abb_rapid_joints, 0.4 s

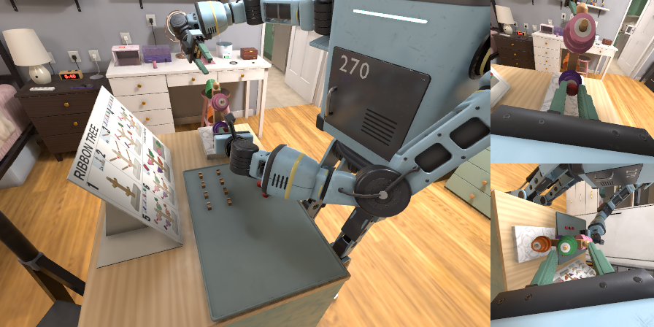R joints 83 83 -87 67 149 -106 -27, 325 -510 265, -17 87 -46, -12 45 89, 54. L joints 46 -5 -60 66 104 -47 97, 368 -248 130, -18 -96 -19, -98 20 -6, 20. Torso joints 510. Base. Camera 637 368 530, -39 -68 -62, -88 47 4
T_ROB_R: MoveAbsJ [82.6,82.7,-87.2,66.9,148.9,-106.5,-27.4], vmax, fine, tool0;
T_ROB_R: g_MoveTo 54.3;
T_ROB_L: MoveAbsJ [46.0,-5.0,-60.0,65.7,103.7,-46.5,97.1], vmax, fine, tool0;
T_ROB_L: g_MoveTo 19.9;
Set_torso [509.6];
Set_base [0.0,0.0,0.0];

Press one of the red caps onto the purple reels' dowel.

T_ROB_L: MoveAbsJ [46.0,-7.1,-59.8,62.9,103.7,-46.4,95.5], vmax, fine, tool0;
T_ROB_L: g_MoveTo 0.0;
Set_base [0.1,0.0,0.0];
